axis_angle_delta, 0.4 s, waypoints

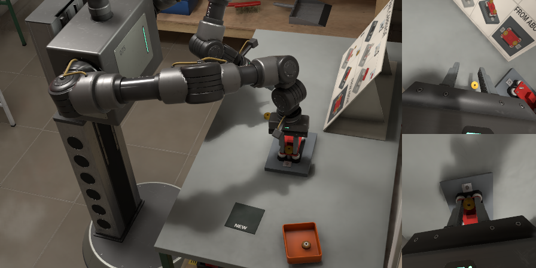R 625 -57 62, 0 0 -100, -100 -10 0, 27. L 497 174 114, 54 44 -72, 66 -75 3, 44. Base. Camera 909 -1240 1268, -32 66 -68, 93 34 -10

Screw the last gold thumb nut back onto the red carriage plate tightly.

right position: -0.3 -0.9 3.1; rotation: -0.01 -0.47 0.88 8.9; gripper: 6.0
left position: 0.5 -1.7 -2.6; rotation: -0.75 0.23 0.62 24.8
base: 0.0 0.0 0.0
